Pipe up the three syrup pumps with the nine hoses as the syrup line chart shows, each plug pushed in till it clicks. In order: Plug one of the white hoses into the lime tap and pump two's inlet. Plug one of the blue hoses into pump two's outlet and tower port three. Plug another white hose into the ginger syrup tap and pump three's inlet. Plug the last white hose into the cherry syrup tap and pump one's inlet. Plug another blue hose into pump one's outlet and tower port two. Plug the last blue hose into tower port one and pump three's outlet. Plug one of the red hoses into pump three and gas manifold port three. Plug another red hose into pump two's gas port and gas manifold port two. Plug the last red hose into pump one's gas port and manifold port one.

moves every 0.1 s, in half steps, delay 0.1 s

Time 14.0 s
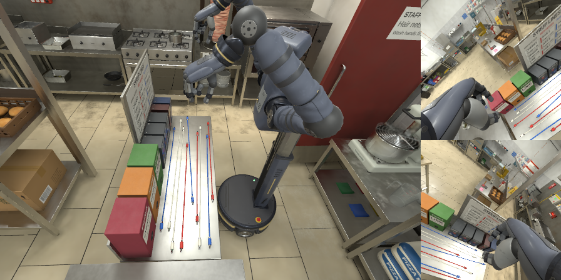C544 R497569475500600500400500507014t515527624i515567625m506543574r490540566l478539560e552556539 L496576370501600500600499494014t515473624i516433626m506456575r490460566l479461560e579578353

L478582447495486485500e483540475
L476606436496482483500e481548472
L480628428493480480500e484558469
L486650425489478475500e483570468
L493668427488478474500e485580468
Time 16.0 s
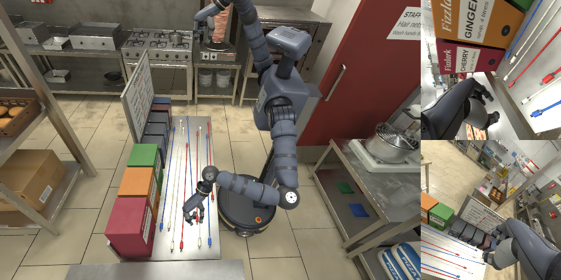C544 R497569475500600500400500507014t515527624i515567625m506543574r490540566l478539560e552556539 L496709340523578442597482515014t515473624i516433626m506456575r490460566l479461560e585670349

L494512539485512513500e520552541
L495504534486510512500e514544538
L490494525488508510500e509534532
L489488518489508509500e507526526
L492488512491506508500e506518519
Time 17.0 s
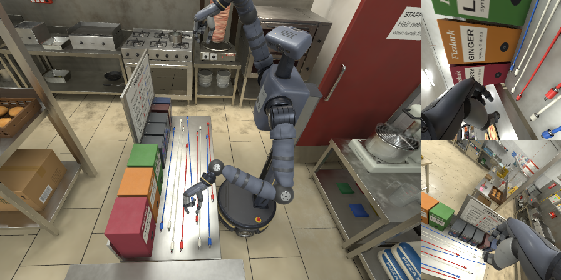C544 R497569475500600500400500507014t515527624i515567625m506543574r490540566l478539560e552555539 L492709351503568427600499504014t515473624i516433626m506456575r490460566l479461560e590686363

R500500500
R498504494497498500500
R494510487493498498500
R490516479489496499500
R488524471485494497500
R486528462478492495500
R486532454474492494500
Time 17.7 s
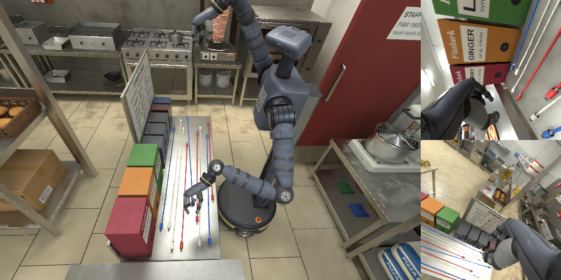C544 R495573470502600492400502504014t515527624i515567625m506543574r490540566l478539560e549557540 L492709351503568427600500504014t515473624i516433626m506456575r490460566l479461560e590686362

R490536448469490492500e461532513
R494536441462490490500e455540515
R498534436457490487500e453544516
R505532432453490482500e452548518
R512526429448490479500e450554519
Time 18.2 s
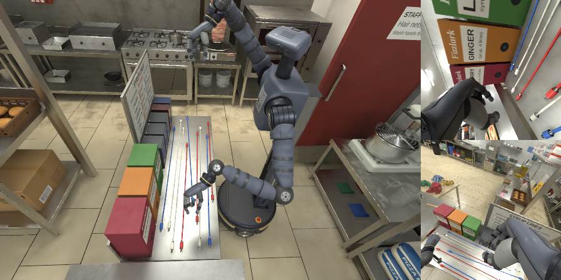C544 R493582453512592462401510493014t515527624i515567625m506543574r490540566l478539560e538567544 L492709351503568427600500504014t515473624i516433626m506456575r490460566l479461560e590687362

R522516428442488473500
R531504431437488467500
R536490437435488461500
R539474448431486454500
R537458460429486448500
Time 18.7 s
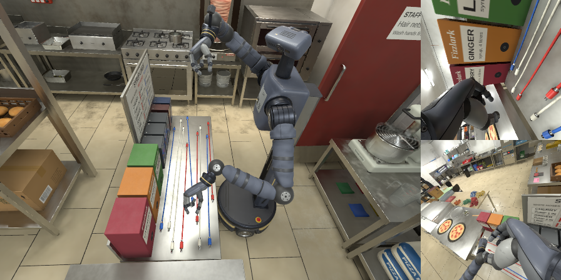C544 R500583432539552424408528472014t515527624i515567625m506543574r490540566l478539560e525583548 L492709351503568427600500504014t515473624i516433626m506456575r490460566l479461560e590686362

R529444478426488445500
R516434500424490439500
R500430524424492433500
R480430547423492429500
R458436571420494426500
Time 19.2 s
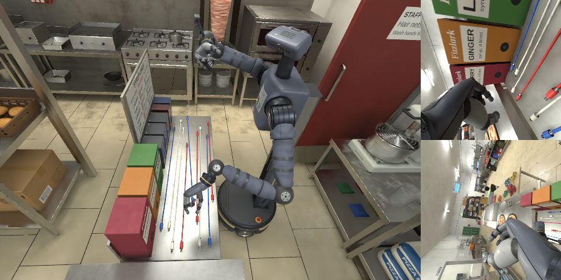C544 R507564428552467421433541438014t515527624i515567625m506543574r490540566l478539560e515608551 L492709351503568427600499504014t515473624i516433626m506456575r490460566l479461560e590686362

R436450592421496423500
R420470609422498422500
R404496625424500421500
R395526635424502421500
R393558642424502421500
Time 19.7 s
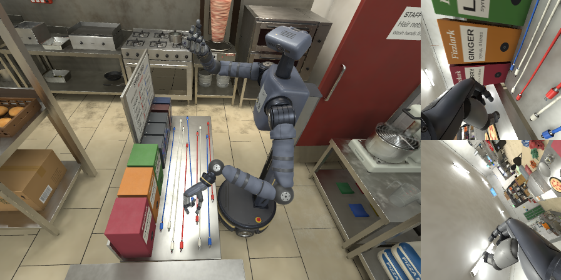C544 R486551457502403474460523411014t515527624i515567625m506543574r490540566l478539560e515636554 L492709351503568427600499504014t515473624i516433626m506456575r490460566l479461560e590686362

R397590644425506419500
R406618642428508422500
R422642636429512424500e544596499
R441660627432514427500e548588501
R461674618434518430500e551582498
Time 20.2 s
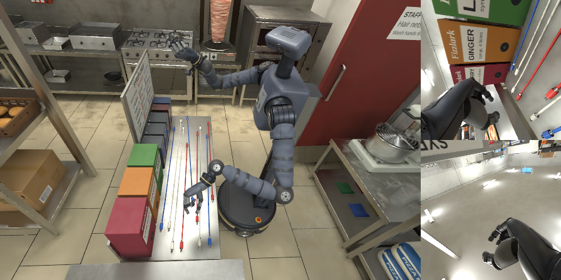C544 R457579498436433538458488410014t515527624i515567625m506543574r490540566l478539560e524664555 L492709351503568427600499504014t515473624i516433626m506456575r490460566l479461560e590686362

R482684605438520432500e556578497
R503688595443522433500e560572496
R522690587445526436500e564566498
R534686576450530442500e565558499
R540680568457532450500e565552502
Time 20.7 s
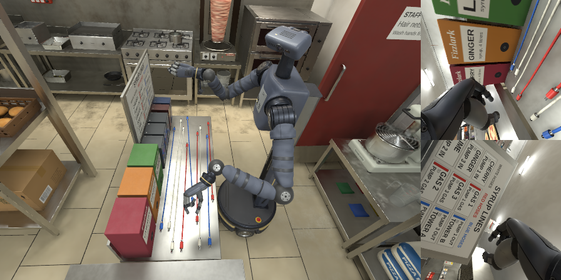C544 R454632528428511569431477432014t515527624i515567625m506543574r490540566l478539560e540685556 L492709351503568427600499504014t515473624i516433626m506456575r490460566l479461560e590686362

R542668561462534459500e565546505
R543654556468536466500e562538505
R543638550475536474500e559530504
R545622546480536480500e555524506
R545608540486532483500e549520505
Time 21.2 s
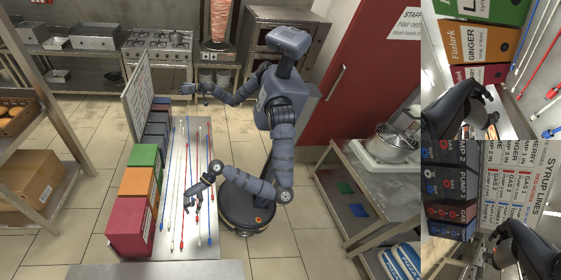C544 R467679545464556575407488464014t515527624i515567625m506543574r490540566l478539560e559697558 L492709351503568427600499504014t515473624i516433626m506456575r490460566l479461560e590686362

R544592536490528485500e544516505
R542576530491524489500e538512504
R538562526492520491500e532510504
R531550521495516491500e525508502
R523534514498514494500e517504501
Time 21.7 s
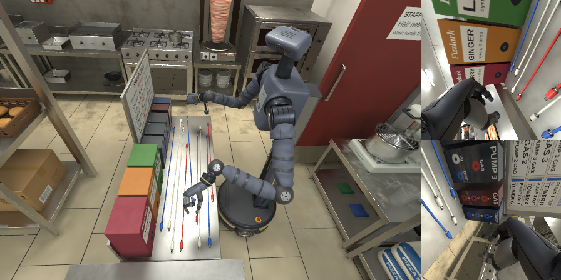C544 R480703554491567574401497490014t515527624i515567625m506543574r490540566l478539560e571701560 L492709351503568427600499504014t515473624i516433626m506456575r490460566l479461560e590687362

R515522508
R507510505499504498500
hold
R500500500500500500500
hold
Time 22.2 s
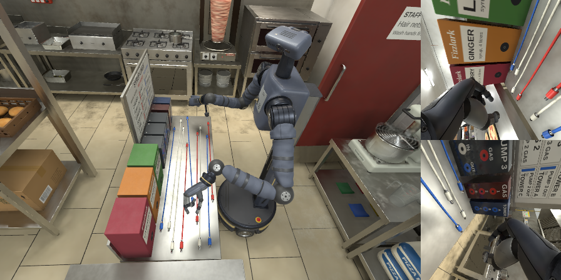C544 R484709556498568573400500497014t515527624i515567625m506543574r490540566l478539560e574701560 L492709351503568427600499504014t515473624i516433626m506456575r490460566l479461560e590686362

hold
R481510503t501504499i500497499 L480510496500500506500t500497499i500504499
R461524507t502516496i502487496m500500498r500500498l501500498 L459524493499500508500t501485497i502515496m500500498r500500498l500500498
R440540510t501506499i501496499m500500499r500500499l501500500 L440542488499500508500t500495499i500505499m500500499r500500499l500500499
R425554511t501516495i502486496m500500498r500500498l500500498 L426554485501502507500t501484495i502515495m500500498r500500498l500500498
R421564513t499493502i498506502m500500501r500500501l500500501 L422564486500502503500t499506502i498493502m500500501r500500501l500500501
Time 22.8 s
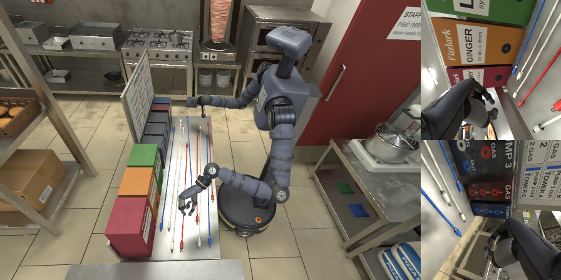C544 R476714558498568573400500497000t516537622i517558623m506543573r490540565l479539559e570701558 L484714349500568427600504504000t516464623i517443623m506457573r490460565l479461559e585689365

R427568513t500504499i500497499m500501500r500501500l500500499 L426568487500502497500
R440562510t499489503i498509503m500500502r500500501l500500501 L438560490500502494500
R456550507m500500501 L454548492499500493500
R476528502 L475528495
L492510499502502499500i500499500
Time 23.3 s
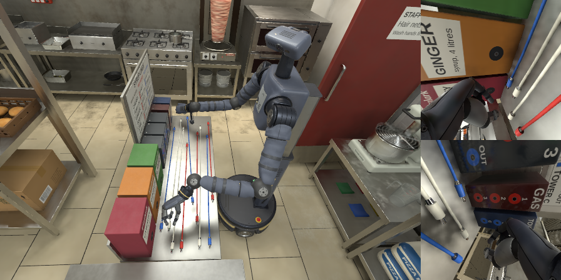C544 R458731561498568573400501497005t515533624i515562625m506544574r490540566l478539559e559698553 L466730346502568427600501503008t515470624i515437625m506456574r490460566l478461560e569693373

L503500500
hold
hold
hold
hold
